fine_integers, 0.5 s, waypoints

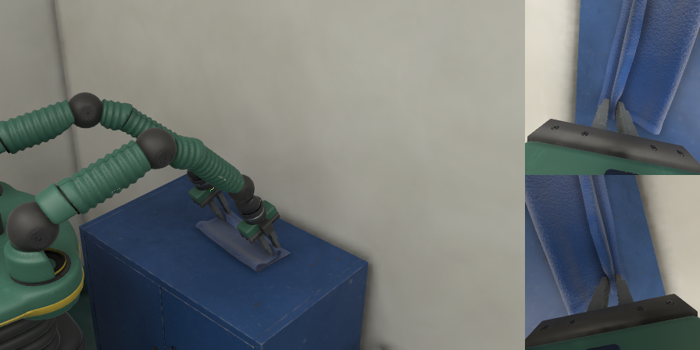R 707 -232 32, 43 1 -90, 90 1 43, 17. L 706 -3 32, 43 0 -90, -90 0 -43, 18. Camera -353 -1473 1202, 55 67 -50, 77 -63 1
70715,-23183,3200,19727,19875,4477,1729,70637,-287,3152,-19778,19727,-4452,1753

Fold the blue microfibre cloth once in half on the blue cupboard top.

72117,-23176,4791,19677,19833,4490,4422,71949,-259,4682,-19771,19748,-4401,4406
